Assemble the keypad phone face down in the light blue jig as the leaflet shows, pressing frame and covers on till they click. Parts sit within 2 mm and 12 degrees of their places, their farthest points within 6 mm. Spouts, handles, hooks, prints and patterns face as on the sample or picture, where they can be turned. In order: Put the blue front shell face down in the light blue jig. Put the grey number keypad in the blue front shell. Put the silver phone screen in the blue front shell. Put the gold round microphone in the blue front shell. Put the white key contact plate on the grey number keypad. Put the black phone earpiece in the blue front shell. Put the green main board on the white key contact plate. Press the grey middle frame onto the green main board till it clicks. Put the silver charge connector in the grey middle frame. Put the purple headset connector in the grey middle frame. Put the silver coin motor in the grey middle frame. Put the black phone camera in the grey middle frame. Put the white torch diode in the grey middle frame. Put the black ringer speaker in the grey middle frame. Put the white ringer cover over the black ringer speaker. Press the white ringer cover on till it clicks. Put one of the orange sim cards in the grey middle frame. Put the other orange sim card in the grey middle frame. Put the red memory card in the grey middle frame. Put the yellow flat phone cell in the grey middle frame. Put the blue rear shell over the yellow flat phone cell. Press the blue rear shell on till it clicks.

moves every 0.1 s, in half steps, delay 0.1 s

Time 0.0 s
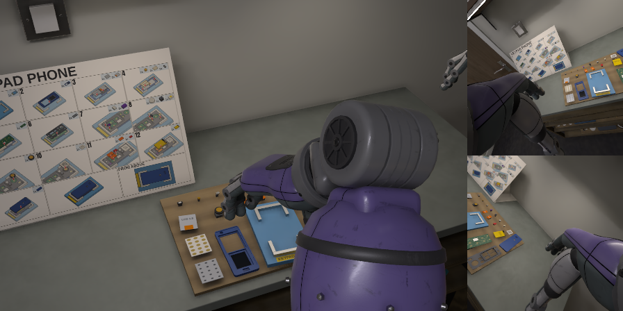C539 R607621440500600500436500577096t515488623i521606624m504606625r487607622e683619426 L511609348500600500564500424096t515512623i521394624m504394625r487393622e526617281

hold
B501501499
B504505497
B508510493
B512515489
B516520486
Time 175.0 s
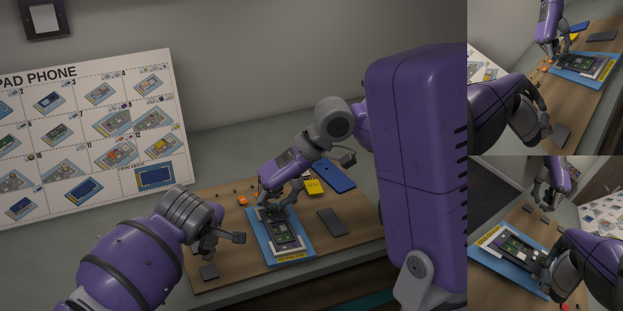C539 R520682430500600500403500476000t517537606i519553608m506543571r490540563e616642432 L488679400500600500483500401000t518463606i519442608m507456574r490460566e445639312

R501504502500506500500
R501506502500512500500
R502506499
R500504500
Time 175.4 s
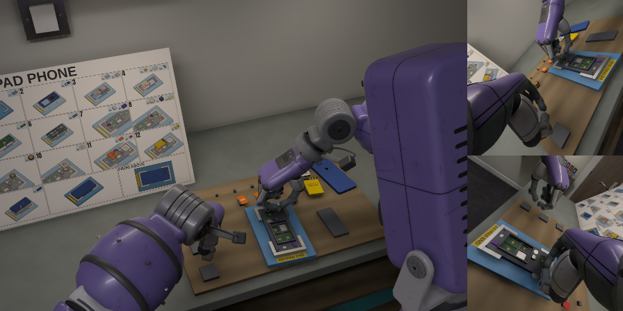C539 R521683430500600500402500481000t517537606i519553608m506543571r490540563e617642432 L488679400500600500483500401000t518463606i519442608m507456574r490460566e445639312

hold
hold
hold
R499500498
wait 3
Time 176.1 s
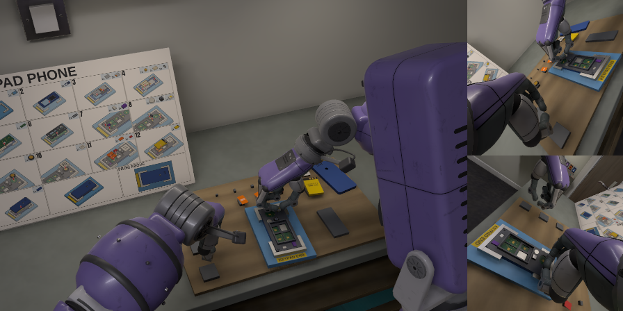C539 R521684430500600500402500481000t517537606i519553608m506543571r490540563e617643432 L488679400500600500483500401000t518463606i519442608m507456574r490460566e445639312

R500502500
R500504500
R500504500
hold
hold
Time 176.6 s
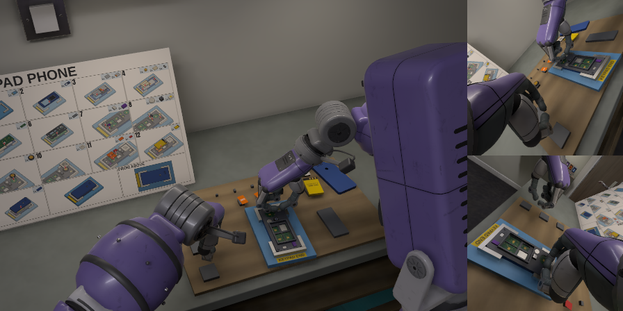C539 R521684430500600500402500481000t517537606i519553608m506543571r490540563e617643432 L488679400500600500483500401000t518463606i519442608m507456574r490460566e445639312

Rt500501500i500499500
Rt500499500i500499500
Ri500501500
Rt500498500i500502500
Rt500499500
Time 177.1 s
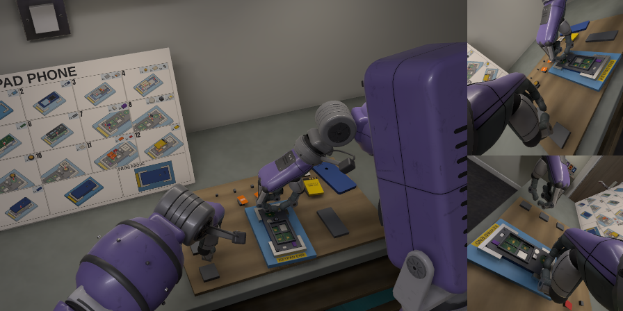C539 R521684430500600500402500481000t517536606i519553608m506543571r490540563e617643432 L488679400500600500483500401000t518463606i519442608m507456574r490460566e445639312

Rt500501500
Rt500502500
R500496500 L500500506500502500500t500506501i499494500
R500486500 L502500514500504500500t500508500i499493500
R504478499500504500500i499503500m500500501r500500501 L503498532500510500500i499494500
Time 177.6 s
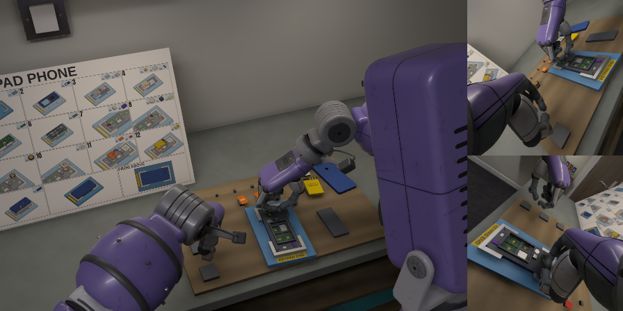C539 R521683430500600500402500481000t517537606i519555608m506543571r490540563e617642432 L488679401500600500482500402002t518466607i519440608m507456574r490460566e445638313

R512476497500510500500i499502500m500500502r500500502e513476496 L505498555500518500500
R529478492500522500500r500500503 L507500577500524500500
R548484487500538500500m500500502 L510502595500530500500
R567492479498554501500 L508506597502530499500
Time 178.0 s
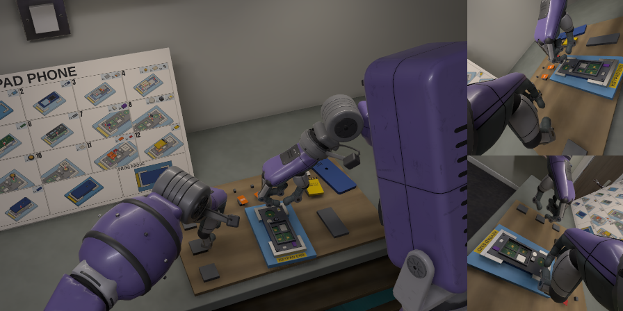C539 R526679429500600501400500497000t517537606i518557608m506543573r490540565e624638431 L489679416500600499465499406010t518471606i518435608m507456574r490460566e446636328

R582496475500566500500 L507510587502526499500
R590498471499572498500 L505514565502520499500e516502560
R593500470500578500500e573478470 L503522543500514500500
R586502474498572501500 L500522523
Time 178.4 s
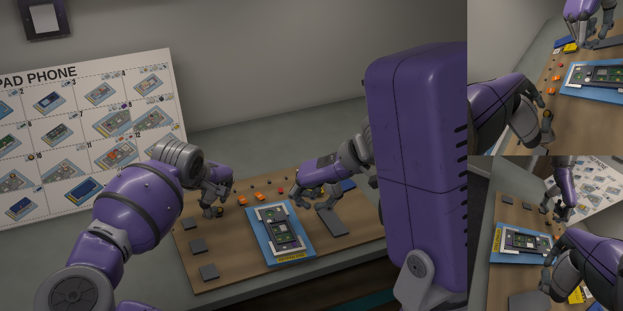C539 R542678424500600501408500540000t517537606i518557608m506543573r490540566e641633425 L490681430500600500452500412010t518471606i518435608m507456574r490460566e450637342

R573500478498562501500 L500518508502502499500
R557502482498548499500m500501501 L500514500
R535502490499530496500 L499506498
R518500497499516496500
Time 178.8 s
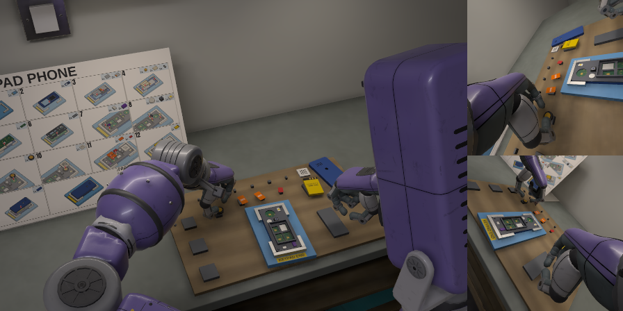C539 R557678419499600500433499574000t517537606i518557608m506544574r490540566e647632421 L490685432500600500450500413010t518471606i518435608m507456574r490460566e450639343

R506500498
R502500499499502498500
hold
hold
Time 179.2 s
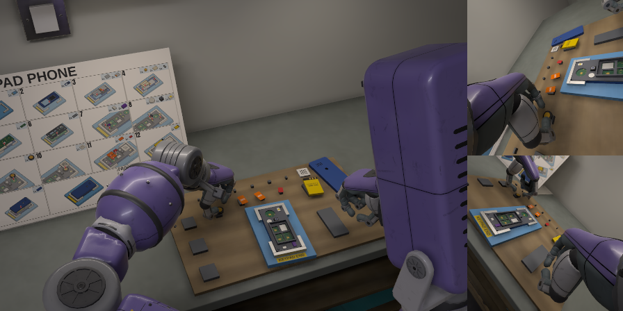C539 R558678419500600500436500577000t517537606i518557608m506544574r490540566e647632422 L490685432500600500450500413010t518471606i518435608m507456574r490460566e450639343

L500504500
L500508500
L500512500
L500510500
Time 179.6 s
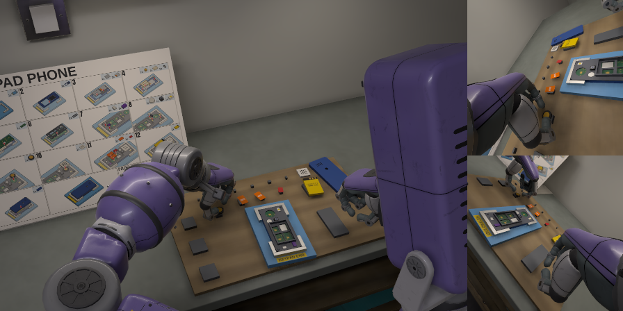C539 R558678419501600500436500577000t517537606i518557608m506544574r490540566e647632422 L490686432500600500450500413010t518471606i518435608m507456574r490460566e450639343

L500508500
L500506500
hold
hold
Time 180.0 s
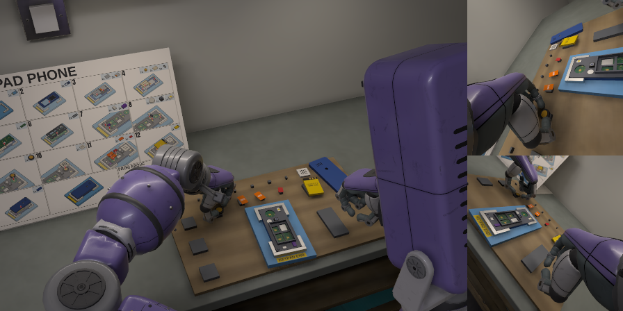C539 R558678419501600500436500577000t517537606i518557608m506544574r490540566e647632422 L490687432500600500450500413010t518471606i518435608m507456574r490460566e450640343

Lt500497500i500503500
Lt500495500i500505500
Li500505500
Lt500498500i500503500
Lt500500499i500501499m500500499r500500499
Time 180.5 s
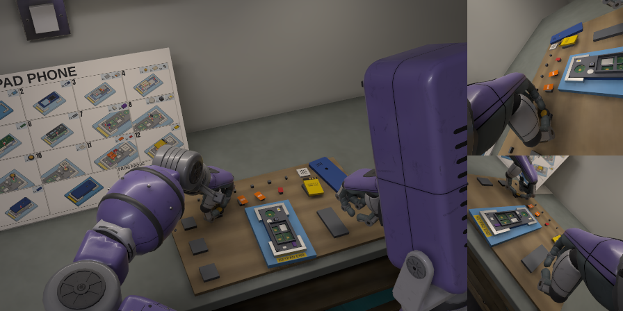C539 R558678419501600500436500577000t517537606i518557608m506544574r490540566e647632422 L490687432500600500450500413006t518468607i518438608m507456574r490460566e450640343

Lm500500498r500500498
Lm500500497
Lt500499499i500502499r500499498
hold
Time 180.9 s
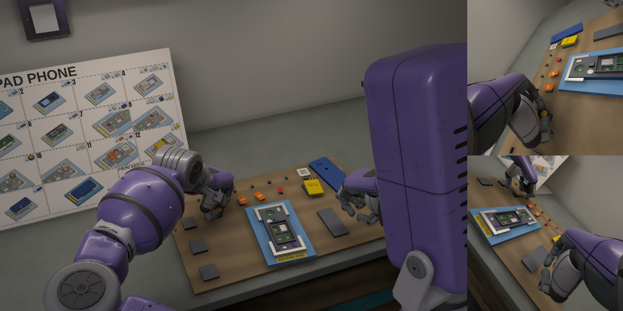C539 R558678419501600500436500577000t517537606i518557608m506544574r490540566e647632422 L490687432500600500450500413006t518469606i518439608m507456571r490459563e450640343

hold
L500498500t500499500m500500499r500500499
L500492500
L500482500
L502474499
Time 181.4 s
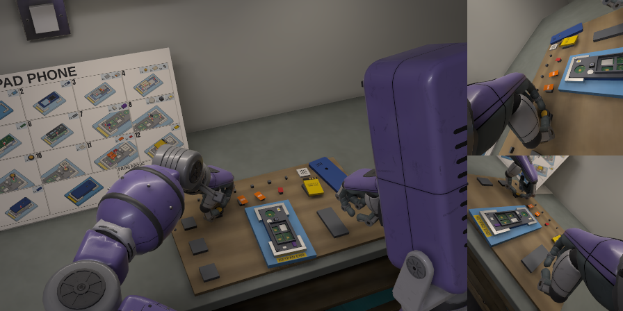C539 R558678419501600500436501577000t517537606i518557608m506544574r490540566e647632422 L490686432500600500450500413006t518469607i518439608m507456570r490459562e450639343

L508468500500506500500
L518468497500516500500
L536476494500532500500
L554486491498546501500
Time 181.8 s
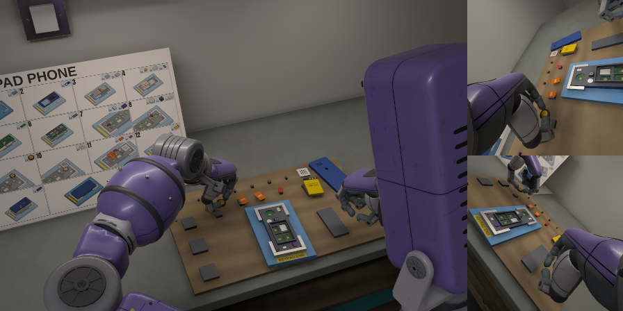C539 R558678419501600500436500577000t517537606i518557608m506544574r490540566e647632422 L493680431500600500443500418006t518469607i518439608m507456570r490459562e451638345

L570494489498560501500e520500544
L580498488500570500500
L576504489500566500500
L566512490500556500500
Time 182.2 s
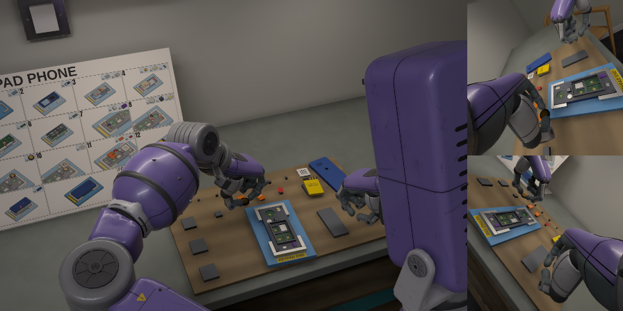C539 R558678419501600500436500577000t517537606i518557608m506544574r490540566e647631422 L508678429500600500413500451006t518469607i518439608m507456570r490459562e456640355

L543512492499538498500
L526516495499522498500
L512514497
L504512501500502500500
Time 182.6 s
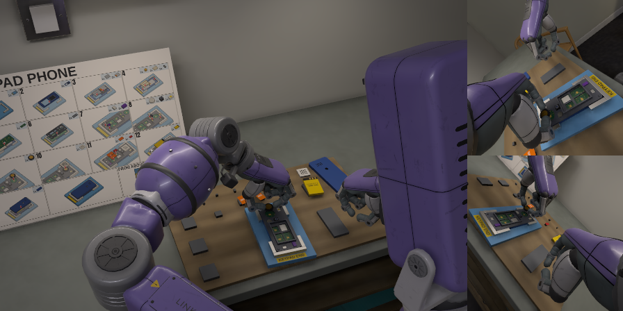C539 R558678419501600500436501577000t517537606i518557608m506544574r490540566e647631422 L517681428500600500403500474006t518469607i518439608m507456570r490459562e459642360

L500506500
hold
hold
hold
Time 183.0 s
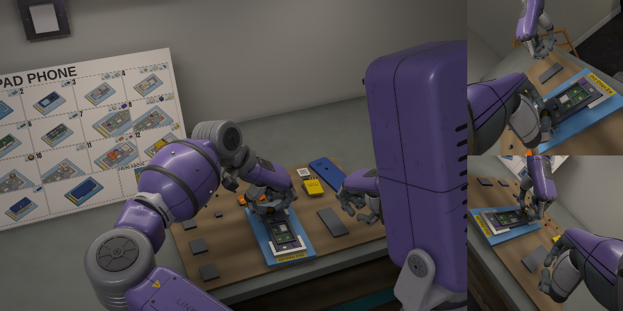C539 R558678419501600500436500577000t517537606i518557608m506544574r490540566e647631422 L517683428500600500403500474006t518469607i518439608m507456570r490459562e459643360

L499504502493500498500
L499506502487500497500
L501508502489500497500
L500506500496500499500
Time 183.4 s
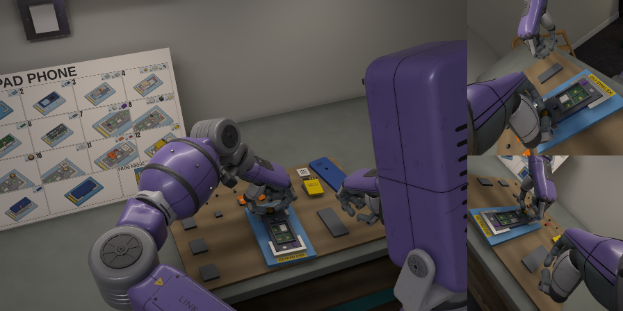C539 R558678419501600500436501577000t517537606i518557608m506544574r490540566e647631422 L517683428502600493403500474006t518469607i518439608m507456570r490459562e460644362

Le501492502
hold
R500500500 L500500500
hold
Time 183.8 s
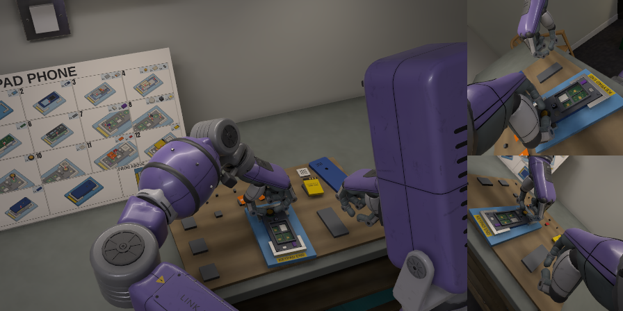C539 R558678419501600500436500577000t517537606i518557608m506544574r490540566e647631422 L517684428502600493403500474006t518469607i518439608m507456570r490459562e460643362

hold
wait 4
L499500502
L500500500
hold
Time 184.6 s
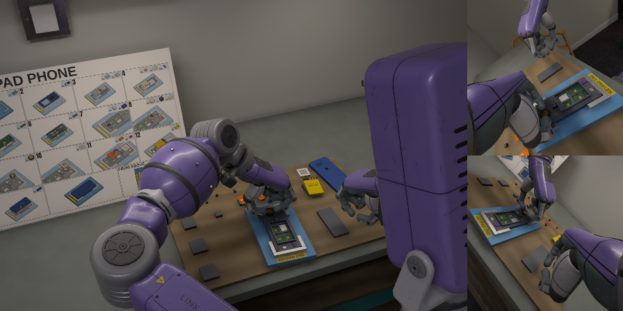C539 R558678419501600500436501577000t517537606i518557608m506544574r490540566e647631422 L517684428502600493403500474006t518469607i518439608m507456570r490459562e460643362

L501500498
hold
hold
hold
Li500501500
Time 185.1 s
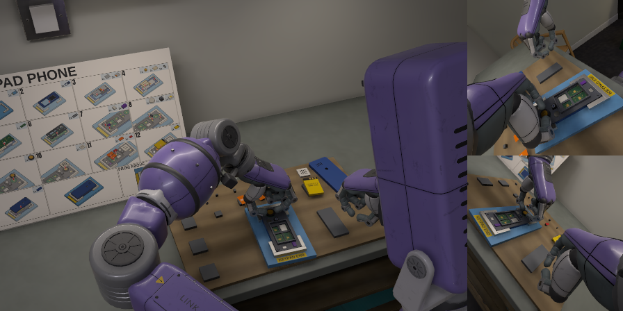C539 R558678419501600500436501577000t517537606i518557608m506544574r490540566e647631422 L517684427502600493403500474006t518469607i518439608m507456570r490459562e460643362

Lt501500500i500501500
Lt500501500i500499500
Lt500502500i500498500
hold
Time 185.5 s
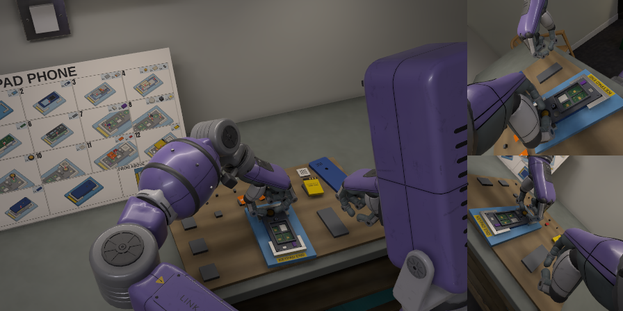C539 R558678419501600500436500577000t517537606i518557608m506544574r490540566e647631422 L517684427502600493403500474007t518469607i518438608m507456570r490459562e460643362

Li500498500m500500502r500500502
Lm500500503r500501503
hold
Lm499500502
Lr500500501
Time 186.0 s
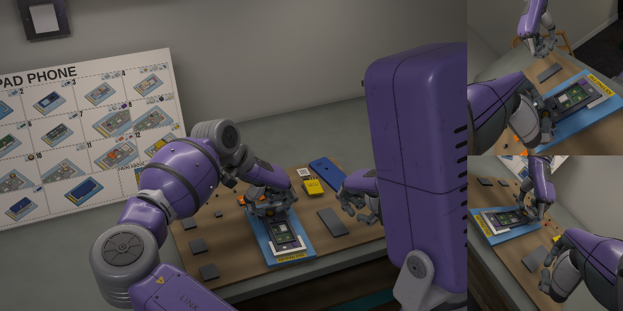C539 R558678419501600500436500577000t517537606i518557608m506544574r490540566e647631422 L517684427502600493403500474009t518471607i518436608m506457573r490460565e460643362

hold
R497500505500496500500t500494501i499506500 L500494500m500500501
R493498512500490500500t500489500i499511499 L500486500
R486498531498476501500 L497478497500496500500
R476498554498458501500i499505500 L492478492500490500500
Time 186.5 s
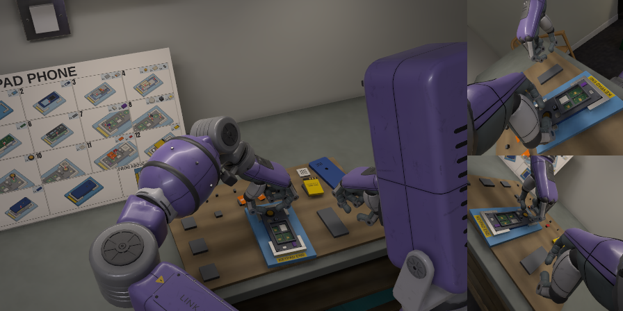C539 R556678424501600499426501568013t517527606i517567607m506544574r490540566e648633421 L516681427502600493404500472009t518471607i518436608m506457574r490460566e460642362

R467498577500444500500e502516501 L478480481500476500500
R458498595500432500500 L462486467502460501500
R453500600499426498500 L450492454502446501500
R451502607499422498500 L438496442504434501500
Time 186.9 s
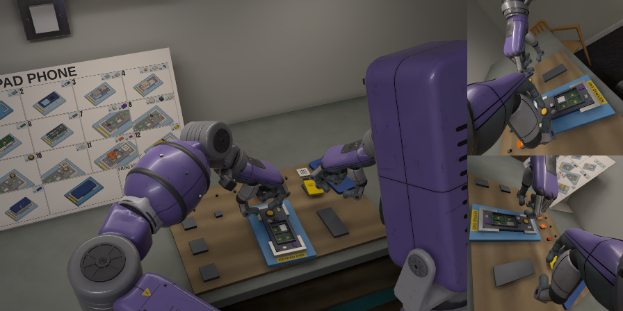C539 R547678444503600499403503524014t517526606i517568608m506544574r490540566e644636424 L508678419503600496418500443009t518471607i518436608m506457574r490460566e452639349

R452504605502424499500 L432498436505426503500
R459510592502432499500 L431500432503422503500
R468518573502446499500 L434500435501424504500
R478526550502464501500 L440502442501430504500e493498407
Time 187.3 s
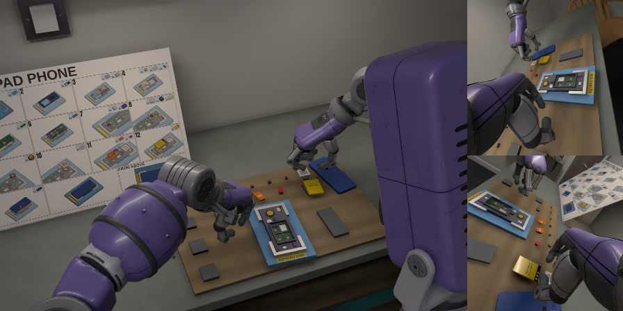C539 R539681461504600500402503479014t517526606i517568608m506544574r490540566e624642431 L493678406501600500460500408009t518471607i518436608m506457574r490460566e445638323

R489528528502480501500e463510508 L454502455501446502500
R497522513502492499500 L471502471500464500500
R499512504 L483502484498480501500
R501510502 L494502493499492502500
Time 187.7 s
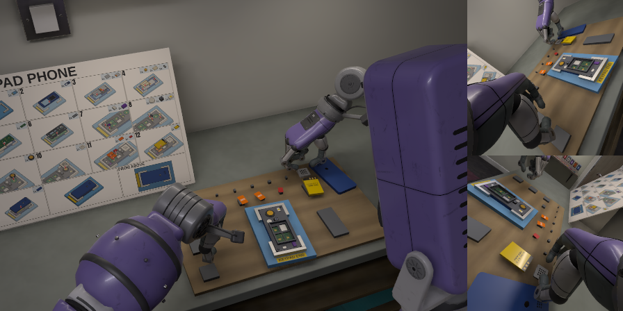C539 R538685463503600500404503473014t517526606i517568608m506544574r490540566e619644432 L488679400501600500482500402009t518471607i518436608m506457574r490460566e445639312

hold
L500500500500500500500
hold
R500492500
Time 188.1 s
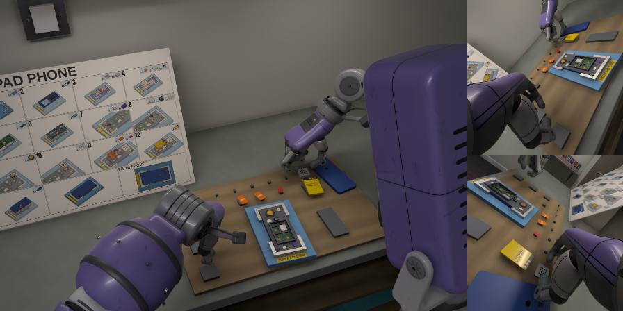C539 R538685464504600501404504474014t517526606i517568608m506544574r490540566e619644432 L488679400500600500483500401009t518471607i518436608m506457574r490460566e445639312

R501474502501500502500
R501460502499500504500
R501454502499500504500
R501462502499500504500
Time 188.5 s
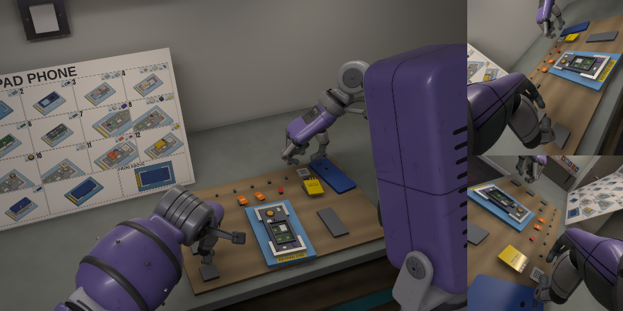C539 R538677464501600501404501474014t517526606i517568608m506544574r490540566e619642432 L488679400500600500483500401009t518471607i518436608m506457574r490460566e445639312

R501476502
hold
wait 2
Rt502501501i500502501
Rt520511503i499511507m499499510r500499504
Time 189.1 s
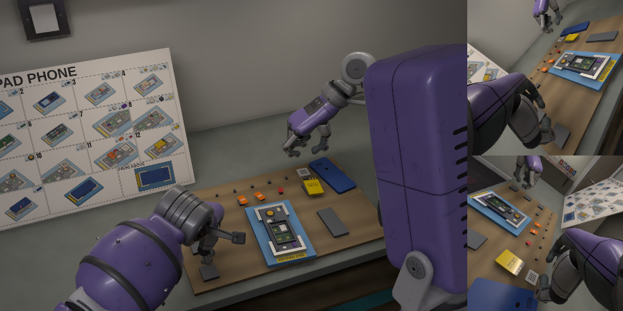C539 R538675464500600500404500474014t518526606i517568608m506544574r490540566e619641432 L488679400500600500483500401009t518471607i518436608m506457574r490460566e445639312

Rt541529498i501542508m498519539r499503526
Rt546547485i503564494m497568549r496539552
Rt529557471i509559483m499600522r493592537
Rt496554467i508531485m500591487r494597507
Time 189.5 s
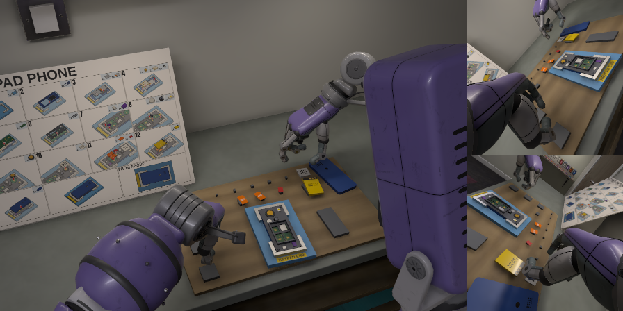C539 R538675464500600500404500474032t569570596i520630608m503604627r486576619e619641432 L488679400500600500483500401009t518471607i518436608m506457574r490460566e445639312

Rt490533478i507510492
Rt492514489i502501499m500514489
Rt497499502i496484514m500488510r500499500
Rt496483510i491453527m499441522r501468516
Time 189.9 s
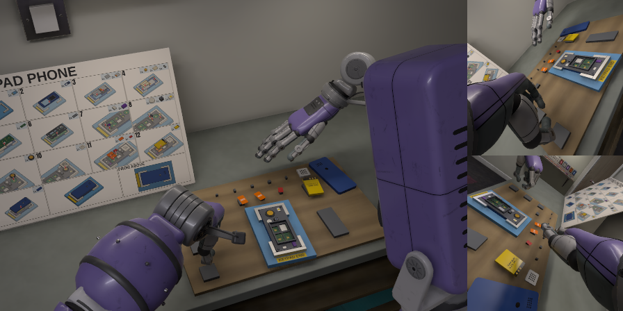C539 R538675464500600500404500474028t559602574i526639601m504652604r483640602e619641432 L488679400500600500483500401009t518471607i518436608m506457574r490460566e445639312

Rt487468514i492423524m501403496r504419506
Rt475457506i496429511m502412461r507408467
Rt470459496i499457500m502451453r506437449
Rt476471494i501480496m501487472r503479458
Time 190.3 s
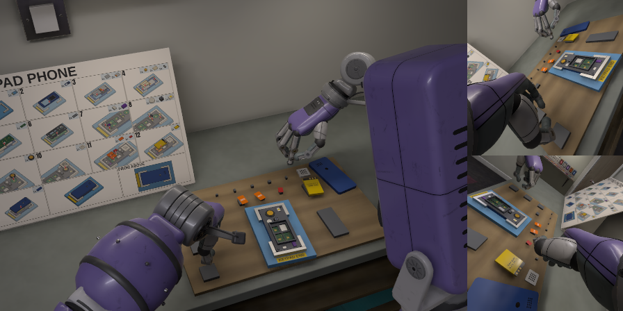C539 R538675464500600500404500474000t535560586i517557627m505546586r490542583e619641432 L488679400500600500483500401009t518471607i518436608m506457574r490460566e445639312

Rt487484497
Rt494496498i501496499m500500495r500500495
R500502500t499499498i500498499
R500508500t499500498
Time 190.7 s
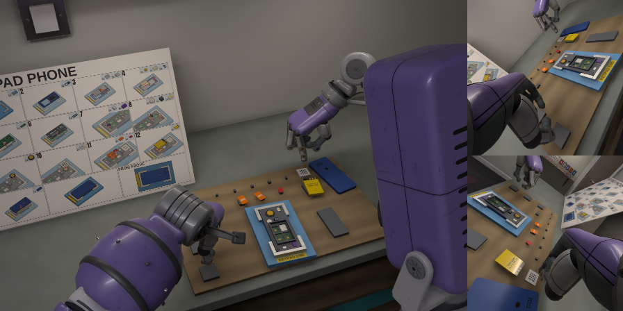C539 R538675464500600500404500474000t522545582i517549625m506544576r490540567e619641432 L488679400500600500483500401009t518471607i518436608m506457574r490460566e445639312

R500514500
R500516500i500499500
R500516500i500500501
R499516498
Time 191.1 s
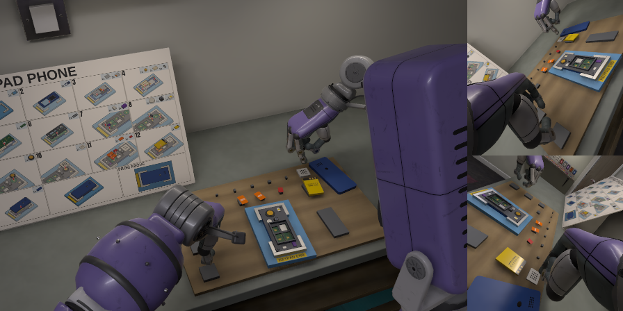C539 R538678464500600500404500474000t521545581i517548625m506544575r490540566e619643432 L488679400500600500483500401009t518471607i518436608m506457574r490460566e445639312

R499516498
R500518500e504502499
R501518502
R500514500
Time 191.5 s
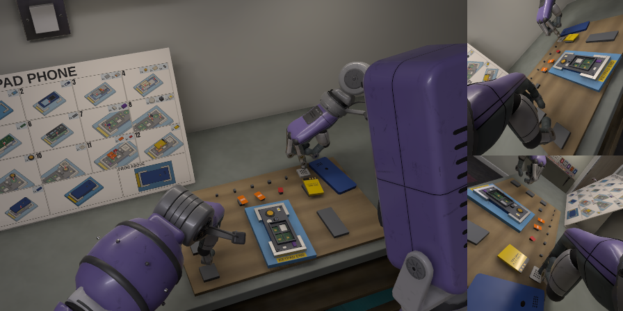C539 R538682464500600500404500474000t521544580i517547624m506544575r490540566e620643432 L488679400500600500483500401009t518471607i518436608m506457574r490460566e445639312

R500510500
R500506500
R498504501
R494504502
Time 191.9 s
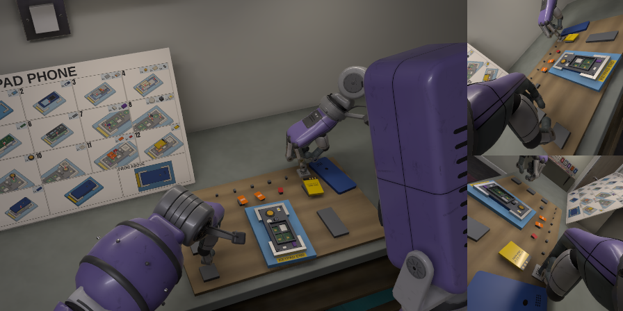C539 R538683464500600500404500474000t521544580i518546624m506544575r490540566e620644432 L488679400500600500483500401009t518471607i518436608m506457574r490460566e445639312

R490504503
R488504503
R488504503i499503501
R488504503
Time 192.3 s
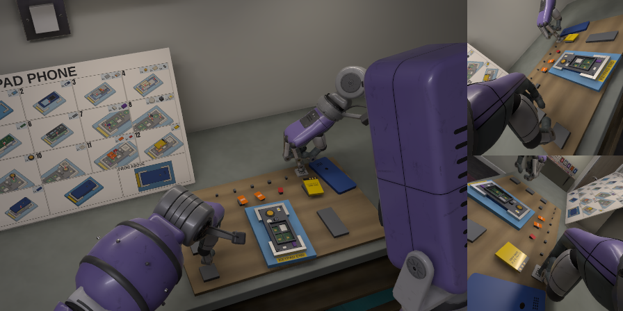C539 R536683465500600500404500474000t521544580i518546624m506544575r490540566e617644432 L488679400500600500483500401009t518471607i518436608m506457574r490460566e445639312

R488504503i499504501
R488504503
R488504503i499504501
hold
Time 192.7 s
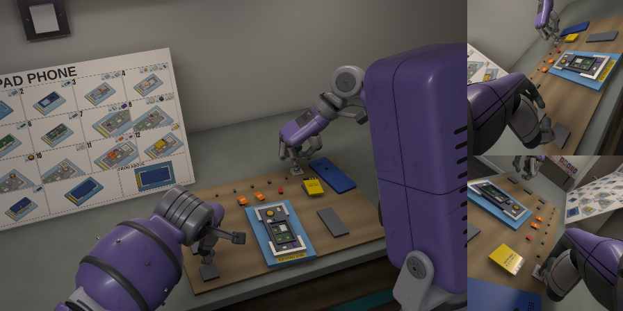C539 R534683465500600500404500474000t521544580i517546624m506544575r490540566e615644432 L488679400500600500483500401009t518471607i518436608m506457574r490460566e445639312

R498500501
R500494500i499505502
R500480500i499505502
R500456500i500501500
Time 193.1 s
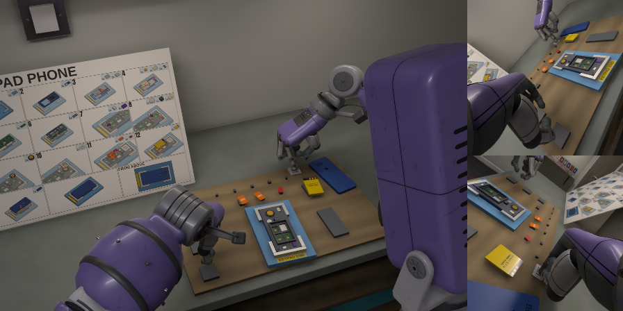C539 R533682465500600500404500474000t521544580i517549625m506544575r490540566e614644432 L488679400500600500483500401009t518471607i518436608m506457574r490460566e445639312

R500448500i500498499
R500468500
hold
Ri500502501
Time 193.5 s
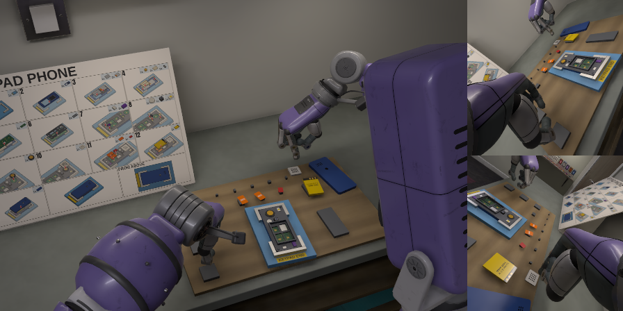C539 R533675465500600500404500474000t521544580i517546624m506544575r490540566e613641432 L488679400500600500483500401009t518471607i518436608m506457574r490460566e445639312

Ri500502501
Rt500500501i500503501
Rt499500512i498514504
Rt497486534i497534504
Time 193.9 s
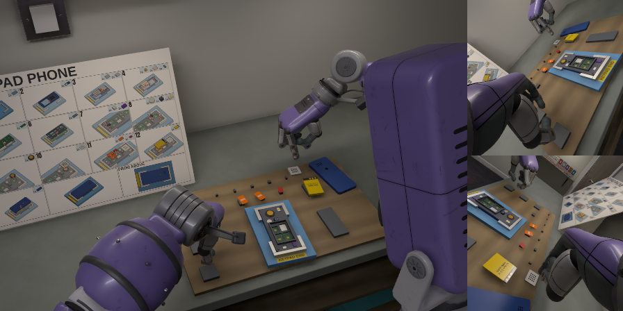C539 R533675465500600500404500474000t521544581i518548625m506544575r490540566e613641432 L488679400500600500483500401009t518471607i518436608m506457574r490460566e445639312

Rt495459542i498548501
Rt495448530i499546496
Rt497458511
Rt499478498
